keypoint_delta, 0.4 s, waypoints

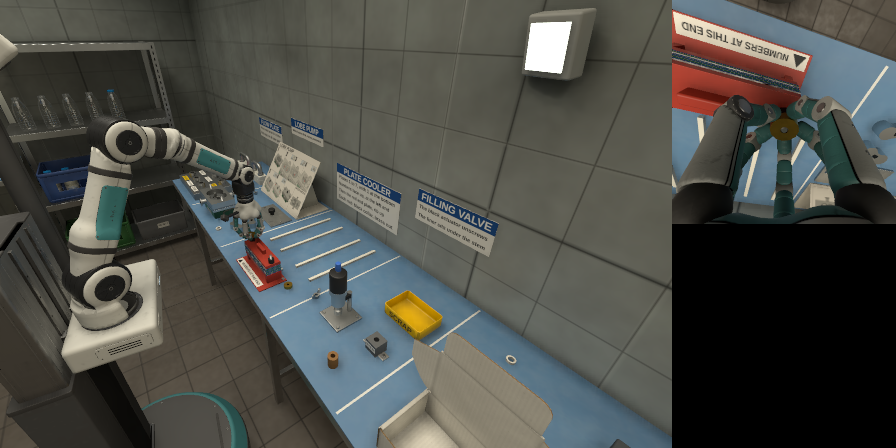R -331 673 1059, 0 100 1, 5 -1 100, 24, tips 0 -19 145, 19 -8 146, 13 16 145, -12 17 145, -19 -5 145. Base. Camera 786, 0 51 86, 100 0 0

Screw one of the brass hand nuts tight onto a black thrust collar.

R500498500479500525521501474t500517489i474513482m482480483r516477482l526503483 B500500500
